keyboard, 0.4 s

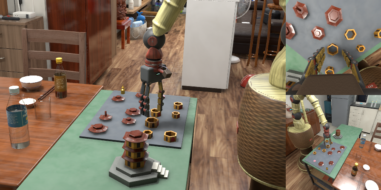R 50 569 1306, 1 100 -1, 77 0 64, 65. Base. Camera 649, 1 37 93, 100 -2 0

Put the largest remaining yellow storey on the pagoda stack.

> f12 s3
